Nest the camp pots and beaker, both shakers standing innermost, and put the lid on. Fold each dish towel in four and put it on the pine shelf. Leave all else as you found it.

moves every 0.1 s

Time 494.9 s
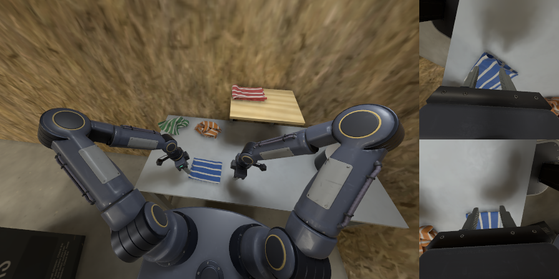C551 R533670330486599506483504401047e586551301 L472675339527596496470513594046e406565313 E508552

R478506499500500499500 L508503494506516504500
R478506499 L508503494506516505500
R478506499501500499500 L508502494506517505500
R479506499 L509502494505516505500e512501510
R478506499 L508503494505516505500
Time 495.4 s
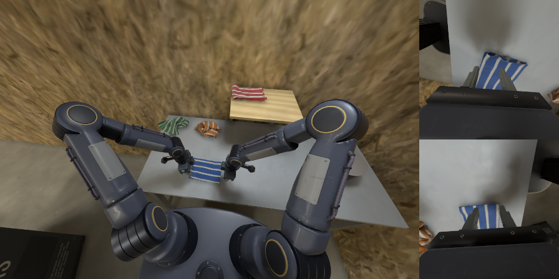C551 R522674329487599507483505402047e574553308 L476676336518598499498502600046e413563318 E508552

R478506499500500499500 L508503495506515504500
R478506498 L507502496506514504500
R479506498 L505501496504511503500
R481506499 L504500497502507502500
R486504499 L502500498501503501500
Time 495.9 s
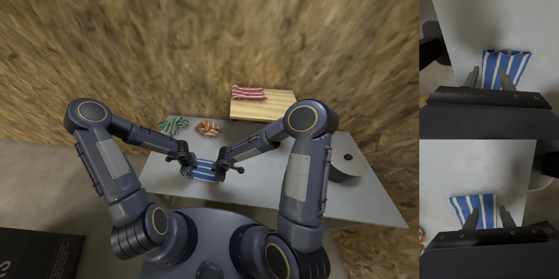C551 R511677329488599507483505402047e563555312 L479677335513599503517495598046e418563321 E508552

R491502499501500500500
hold
hold
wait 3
L501500499
hold
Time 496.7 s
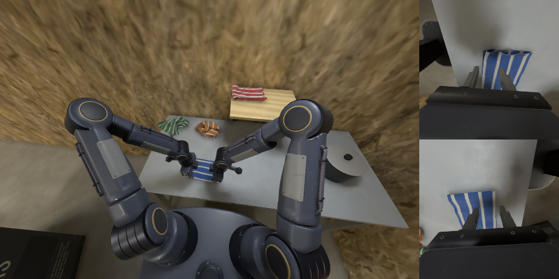C551 R510678329489599507483505402047e560555313 L479678335513599503517495598046e419563321 E508552

hold
L501499499
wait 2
R501501499 L500501499
R501503499 L500503499
R501505499500500500497 L500504499
R500505498 L500505499
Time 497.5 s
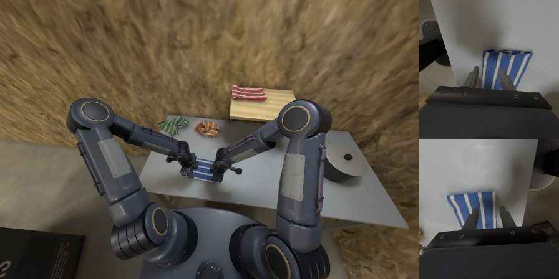C551 R510679329489599507483505402047e560556313 L479679335513599503517495598046e419564322 E508552

R501505498 L500505499
R501505499 L500505498
R501506499 L500505498
R500506499 L500506498500500500496
R500505498e499506505 L500506499
